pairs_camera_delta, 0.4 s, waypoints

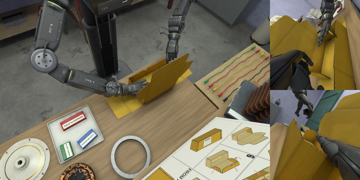R 31 -2 870, 37 21 91, 91 -26 -32, 24, tips 45 88 62, 23 120 82, 3 129 86, -15 121 82, -33 102 73. L 192 -170 882, 7 72 69, 29 -68 67, 34, tips 13 -7 92, 13 -71 93, 5 -37 62, -8 -33 56, -18 -33 50. Base. Camera 778, 6 -48 -88

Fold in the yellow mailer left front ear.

R: position x=-1 y=+5 z=+14 rotation rx=+3.4 ry=+0.2 rz=+0.3 grip=+1 thumb thumb_x=+2 thumb_y=+0 thumb_z=+0 index index_x=+0 index_y=+0 index_z=+0 middle middle_x=+0 middle_y=+0 middle_z=+0 ring ring_x=+0 ring_y=+0 ring_z=+0 little little_x=+0 little_y=+0 little_z=+0 | L: position x=+0 y=-3 z=+44 rotation rx=-3.0 ry=-19.7 rz=-7.1 thumb thumb_x=+0 thumb_y=+0 thumb_z=+0 index index_x=+0 index_y=+0 index_z=+0 middle middle_x=+0 middle_y=+0 middle_z=-1 little little_x=+1 little_y=+0 little_z=+0 | base forward=+0 left=+0 turn_left=+0.0
